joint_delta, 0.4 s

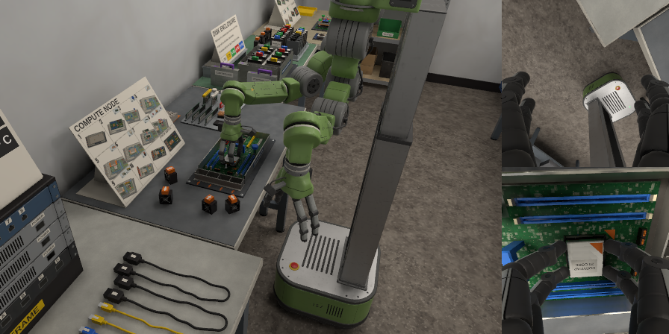R joints -49 31 8 59 143 118 100, 427 216 34, 0 6 -100, 1 100 6, 43, tips 18 -29 147, 18 30 147, -18 30 146, -18 -29 146. L joints 85 -17 82 50 67 -156 126, 115 607 179, 0 0 -100, 81 -58 0, 126, tips 18 74 147, 18 -74 147, -18 -74 147, -18 74 147. Torso joints 744. Base. Camera -8 1360 863, 24 -78 -58, -94 -33 4

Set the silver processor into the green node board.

R500500500500501499500508t500496500i500504500m500502500r500496500 B500500500
